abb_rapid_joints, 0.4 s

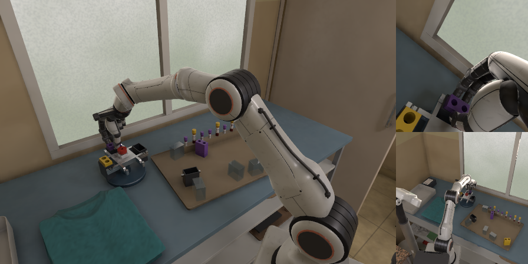R joints 9 40 70 -17 37 3, 853 -118 123, 3 0 -100, 96 -28 3, 26, tips 21 41 176, 34 89 178, 9 89 178, -14 60 80, -31 59 72. Torso joints 512. Base. Camera 121 467 709, 42 -74 -52, -87 -50 1
MoveAbsJ [8.9,40.4,69.9,-17.3,36.6,3.4], vmax, fine, tool0;
g_MoveTo 26.3;
Set_thumb [21.3,41.2,176.3];
Set_index [33.7,88.6,178.3];
Set_middle [8.8,89.0,177.6];
Set_ring [-14.1,60.3,79.7];
Set_little [-30.9,59.4,72.4];
Set_torso [512.2];
Set_base [0.0,0.0,0.0];

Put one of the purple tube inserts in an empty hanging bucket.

MoveAbsJ [8.9,40.4,69.9,-17.4,36.6,3.5], vmax, fine, tool0;
g_MoveTo 31.3;
Set_thumb [21.3,39.8,176.3];
Set_index [33.7,92.5,178.4];
Set_middle [8.8,92.1,177.6];
Set_ring [-14.2,60.0,80.6];
Set_little [-30.6,58.9,73.4];
Set_base [0.1,0.0,0.0];
